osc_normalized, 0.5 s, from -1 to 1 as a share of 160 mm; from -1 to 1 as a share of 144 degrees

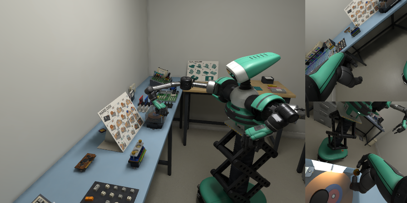R 532 -279 107, 0 0 -100, -63 78 0, 16, tips 17 25 106, 17 69 108, 7 44 74, -10 40 66, -22 39 60. L 330 402 224, -1 0 -100, -87 50 1, 21, tips 15 -22 125, 15 -72 126, 7 -43 74, -10 -40 66, -21 -39 60. Base. Camera 955 1002 762, -25 -90 -37, -96 27 -2

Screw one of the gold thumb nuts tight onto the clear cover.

[0.002, 0.002, -0.002, 0.000, 0.000, 0.000, 0.85, 0.001, 0.030, -0.001, 0.006, -0.059, 0.001, 0.000, 0.000, 0.000, 0.000, 0.000, 0.000, 0.000, 0.000, 0.000, 0.000, 0.000, 0.000, 0.000, 0.000, 0.000, 0.57, 0.000, 0.000, 0.000, 0.000, 0.000, 0.000, 0.000, 0.000, 0.000, 0.000, 0.000, 0.000, 0.000, 0.000, 0.000, 0.000, 0.000, 0.000]
